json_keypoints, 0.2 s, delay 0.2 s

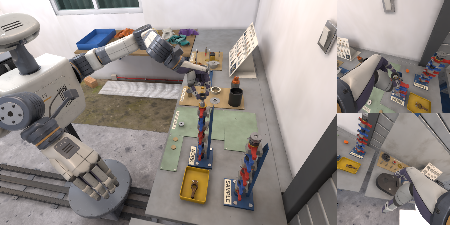R 589 -211 404, 0 0 -100, 100 0 0, 96, tips 15 -12 123, 21 106 124, 4 106 125, -13 107 122, -28 104 102. L 705 219 390, 41 -28 -87, -57 -82 0, 13, tips 16 -26 125, 15 -65 126, 7 -45 63, -10 -43 56, -22 -42 51. Camera 906 -331 833, -41 62 -67, 87 48 -9
{"right": {"points": [588.5, -210.6, 524.0, 530.6, -210.6, 404.0, 646.6, -210.6, 404.1], "thumb": [15.0, -12.0, 123.1], "index": [21.1, 105.6, 124.2], "middle": [4.0, 106.3, 125.3], "ring": [-12.5, 106.7, 121.6], "little": [-28.1, 104.4, 102.2]}, "left": {"points": [655.5, 252.8, 494.5, 695.0, 205.0, 390.4, 714.1, 232.4, 390.4], "thumb": [15.8, -26.3, 124.6], "index": [15.0, -64.7, 125.5], "middle": [6.8, -44.7, 63.1], "ring": [-9.9, -42.6, 56.5], "little": [-21.9, -41.9, 50.9]}}

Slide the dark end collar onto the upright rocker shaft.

{"right": {"points": [588.6, -210.8, 523.9, 530.6, -210.7, 403.9, 646.6, -210.7, 403.9]}, "left": {"points": [657.4, 254.1, 468.5, 700.6, 211.6, 364.4, 712.3, 228.4, 364.4], "thumb": [16.5, -35.6, 122.5], "index": [16.3, -55.7, 123.0], "middle": [6.7, -44.7, 62.7], "ring": [-10.0, -42.7, 56.7], "little": [-21.2, -41.0, 51.6]}}
